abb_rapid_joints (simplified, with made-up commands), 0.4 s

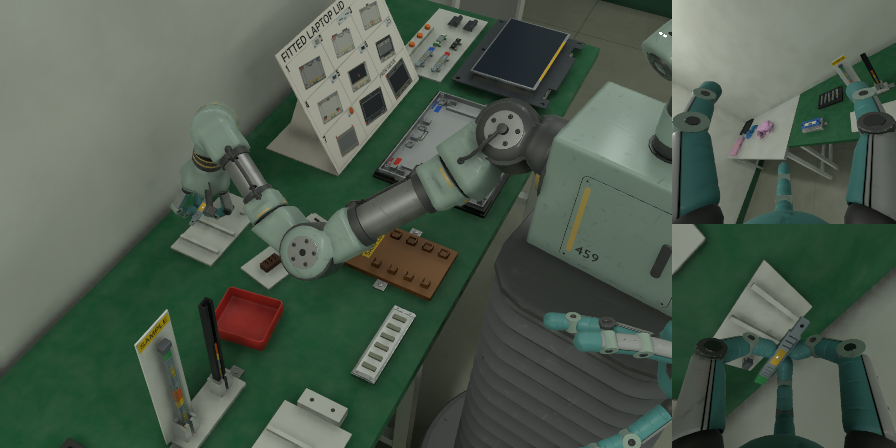R joints 46 30 81 88 8 -128 14, 240 -743 831, 8 -26 -96, 34 -90 27, 12, tips 0 -18 132, 11 7 131, -9 6 132. L joints 80 49 -43 144 -139 66 -74, 431 53 1255, 61 -79 -11, -78 -56 -28, 142, tips 0 82 147, 71 -41 147, -71 -41 147. Torso joints 339. Base. Camera 894 127 1881, -54 -44 -72, -63 78 0
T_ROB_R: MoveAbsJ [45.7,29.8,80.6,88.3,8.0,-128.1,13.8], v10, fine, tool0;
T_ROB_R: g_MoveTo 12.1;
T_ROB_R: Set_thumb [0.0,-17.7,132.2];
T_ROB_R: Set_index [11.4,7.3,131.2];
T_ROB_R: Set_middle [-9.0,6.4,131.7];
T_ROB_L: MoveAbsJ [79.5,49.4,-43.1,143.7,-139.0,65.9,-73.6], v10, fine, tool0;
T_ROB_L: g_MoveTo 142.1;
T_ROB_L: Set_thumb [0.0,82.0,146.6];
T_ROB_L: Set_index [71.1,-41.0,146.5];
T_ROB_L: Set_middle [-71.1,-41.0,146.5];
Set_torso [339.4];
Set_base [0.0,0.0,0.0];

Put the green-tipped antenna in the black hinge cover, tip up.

T_ROB_R: MoveAbsJ [54.1,25.4,68.8,104.6,9.7,-142.2,5.6], v300, fine, tool0;
T_ROB_R: g_MoveTo 0.3;
T_ROB_R: Set_thumb [0.0,-12.9,129.8];
T_ROB_R: Set_index [11.4,4.3,130.2];
T_ROB_R: Set_middle [-7.3,0.7,129.2];
T_ROB_L: MoveAbsJ [79.5,49.4,-43.1,143.7,-139.1,65.9,-73.6], v10, fine, tool0;
Set_base [0.1,-0.1,0.0];
